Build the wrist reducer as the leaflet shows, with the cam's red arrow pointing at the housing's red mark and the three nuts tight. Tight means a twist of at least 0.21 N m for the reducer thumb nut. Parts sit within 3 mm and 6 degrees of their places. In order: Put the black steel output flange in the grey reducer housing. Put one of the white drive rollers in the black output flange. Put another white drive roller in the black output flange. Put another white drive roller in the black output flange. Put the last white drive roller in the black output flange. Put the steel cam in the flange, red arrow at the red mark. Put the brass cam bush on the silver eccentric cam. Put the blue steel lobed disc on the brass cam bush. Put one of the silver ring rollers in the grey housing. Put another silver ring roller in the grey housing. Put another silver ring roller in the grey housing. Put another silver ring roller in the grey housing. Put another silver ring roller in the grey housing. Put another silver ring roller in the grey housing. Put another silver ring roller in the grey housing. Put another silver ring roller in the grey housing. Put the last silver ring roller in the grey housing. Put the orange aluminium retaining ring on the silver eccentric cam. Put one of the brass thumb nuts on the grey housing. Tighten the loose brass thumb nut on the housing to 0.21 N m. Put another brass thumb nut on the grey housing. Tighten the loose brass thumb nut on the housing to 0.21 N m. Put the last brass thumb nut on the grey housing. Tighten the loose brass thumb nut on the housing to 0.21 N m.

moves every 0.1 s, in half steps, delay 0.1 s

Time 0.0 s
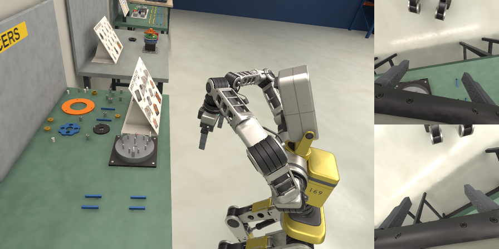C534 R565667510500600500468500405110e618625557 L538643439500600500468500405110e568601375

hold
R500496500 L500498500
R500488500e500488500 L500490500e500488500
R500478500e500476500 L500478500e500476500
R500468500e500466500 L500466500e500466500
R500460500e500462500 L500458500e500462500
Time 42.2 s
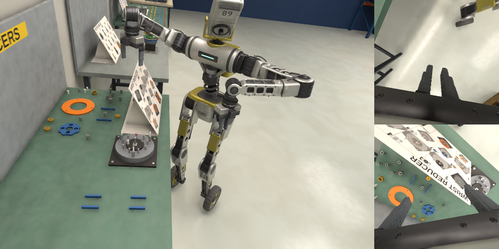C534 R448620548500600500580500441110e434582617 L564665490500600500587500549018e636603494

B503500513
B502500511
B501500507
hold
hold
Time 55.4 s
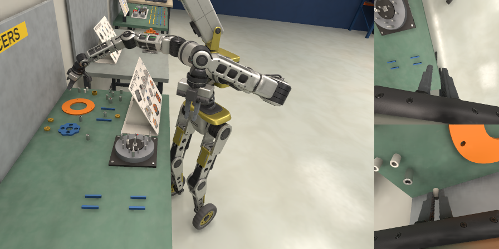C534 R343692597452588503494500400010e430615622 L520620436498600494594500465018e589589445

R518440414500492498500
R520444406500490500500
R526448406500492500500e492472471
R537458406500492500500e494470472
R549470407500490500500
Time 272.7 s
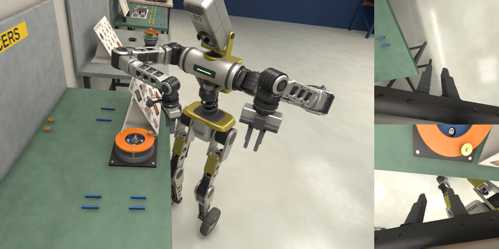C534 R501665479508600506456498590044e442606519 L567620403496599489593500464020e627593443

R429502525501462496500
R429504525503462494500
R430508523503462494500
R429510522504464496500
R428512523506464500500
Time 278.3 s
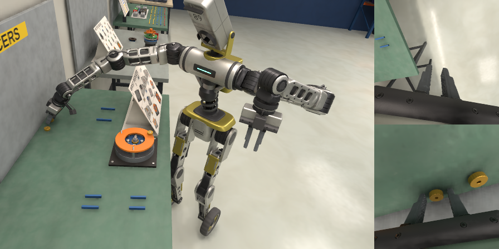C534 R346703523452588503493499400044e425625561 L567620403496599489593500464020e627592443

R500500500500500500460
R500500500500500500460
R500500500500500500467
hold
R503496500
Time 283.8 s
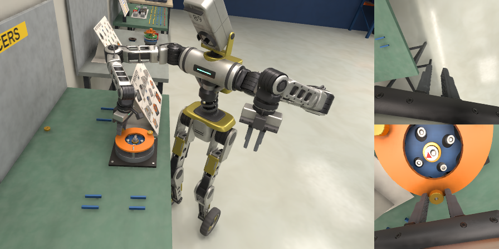C534 R446684489489599503474500404034e425616552 L567620403496599489593500464020e627593443

R501500499496464482500
R500500500499430493500
R500500500500414500500e500494500
R500500500500412500500
R500500500500412500500
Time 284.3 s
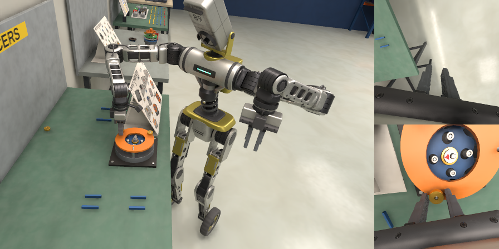C534 R446684489500600500524500403034e424616557 L567620403496599489593500464020e627593443

R500502500500412500500
R500500500500410500500
R500500500500416500500
R500500500501448501500e500492494
hold
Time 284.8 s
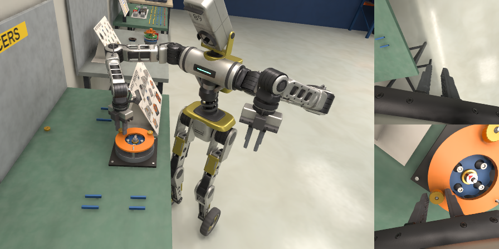C534 R446684489500600500585500448034e424616557 L567620403496599489593500464020e627592443

R500498500500498500500
hold
R500500500500502500481
R500502500500508500500
R499502501500520500500
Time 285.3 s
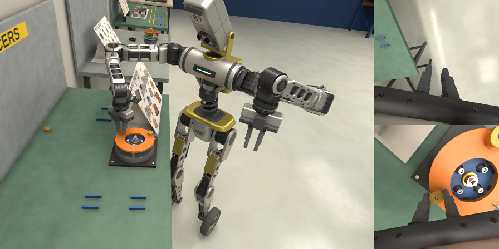C534 R447684489500600500586500450026e424615556 L567620403496599489593500464020e627593443

R500502500500554500500
R500502500500586500500
R500502500500600500500
R500502500500604500500
R500500500500604500500e500500500
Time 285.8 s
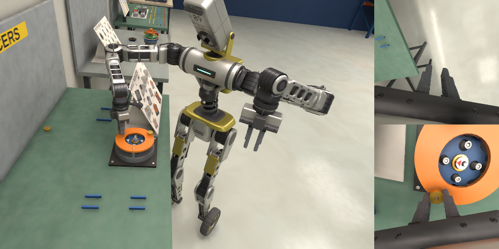C534 R446684489500600500538500407025e424616557 L567620403496599489593500464020e627593443

R500500500500604500500
R500500500500604500500
R500500500500604500500
R500500500500604500500
R501500499500606500500e500498497
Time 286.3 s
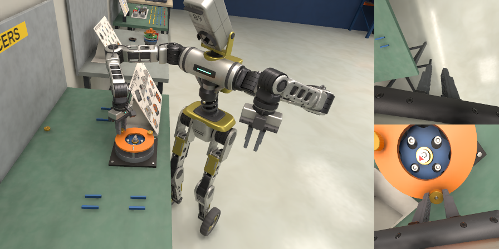C534 R447684490500600500445500416025e424617557 L567620403496599489593500464020e627593443

R501500499500606500500
R500500497500604500500
R499500499500604500500
R499500499500604500500
R499500499500604500500
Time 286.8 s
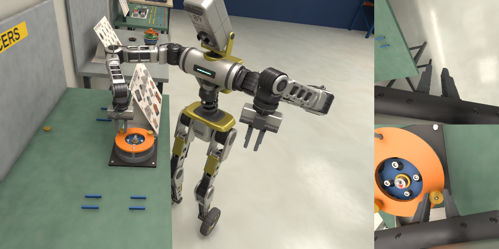C534 R447684490500600500400500498025e424618557 L567620403496599489593500464020e627593443

R499500499500604500500
R499500499500604500500e500498500
R499500499500604500500
R499500499500604500500
R499500499500604500500
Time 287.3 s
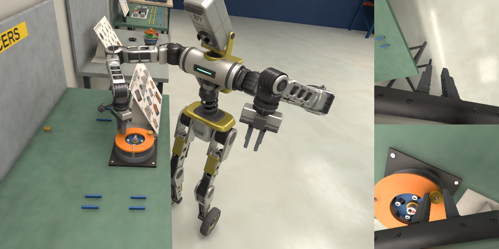C534 R447684490500600500441500581025e424618558 L567620403496599489593500464020e627593443

R499500499500606500500
R497500500500606500500
R497500500500604500500e500500500
R497500500501596501500
R497500500500562500500
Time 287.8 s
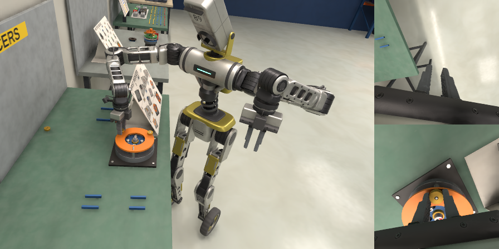C534 R447684489500600500533500595025e425620558 L568620403496599489593500464020e627593443

R497500500500524500500
hold
hold
R497500500500492500510
R497500500500478500509
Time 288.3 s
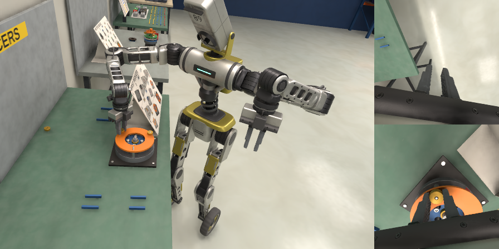C534 R447684489500600500550500587026e425620558 L567620403496599489593500464020e627593443

R500500500500444500500
R501500501500412500500
R501500501500398500500
R500500500500396500500
R500500500500396500500e500490494
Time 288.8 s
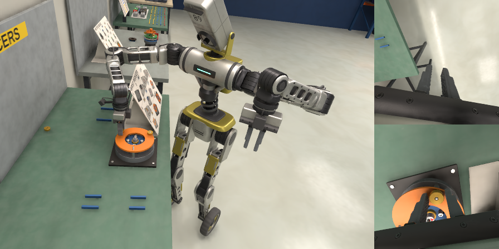C534 R447684490500600500485500599034e425620558 L567620403496599489593500464020e627593443

R500500500500396500500
R500500500500396500500
R500500500500396500500
R500500500500396500500
R500500500500396500500
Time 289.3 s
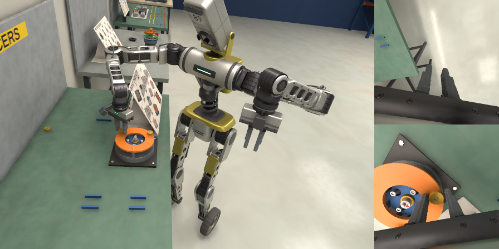C534 R447684489500600500410500544034e425619557 L567620403496599489593500464020e627593443

R500500500500396500500e499490501
R500500500500396500500
R500500500500396500500
R500500500500396500500
R500500500500396500500
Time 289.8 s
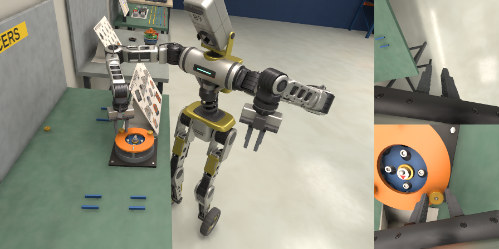C534 R447684489500600500413500451034e424617557 L567620403496599489593500464020e627593443

R500500500500396500500
R500500500500396500500e500492497
R500500500501396499500
R500500500501396499500
R500500500500396500500
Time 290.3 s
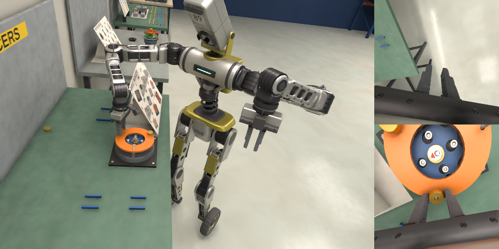C534 R447684489500600500491500400034e424616557 L567620403496599489593500464020e627593443

R500500500500396500500
R500500500500396500500
R500500500500396500500e500492497
R500500500500404500500
R500500500500440500500
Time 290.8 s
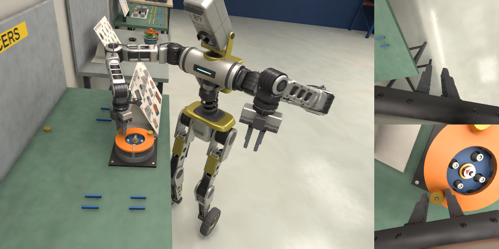C534 R447684489500600500576500436034e424615557 L567620403496599489593500464020e627593443

R500500500500478500500
R500500500500496500500
hold
R500500500500502500481
R500500500500508500500
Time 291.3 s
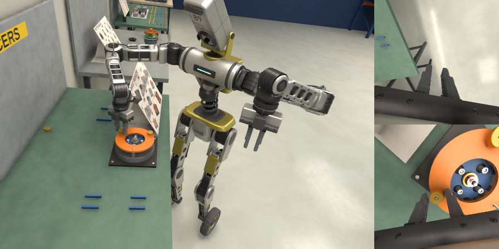C534 R447684489500600500587500450034e424615557 L567620403496599489593500464020e627593443

R500500500500520500500
R500500500500554500500
R500500500500586500500
R500500500500602500500
R500500500500604500500e500500500
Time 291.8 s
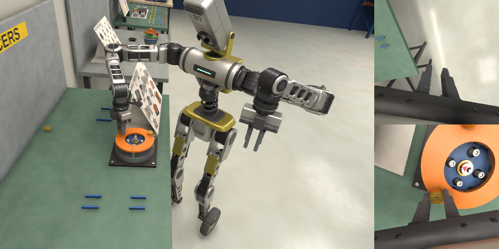C534 R447684489500600500555500416025e424616557 L567620403496599489593500464020e627593443

R500500500500604500500
R500500500500604500500
R500500500500604500500
R500500500500604500500
R500500500500604500500e500500500
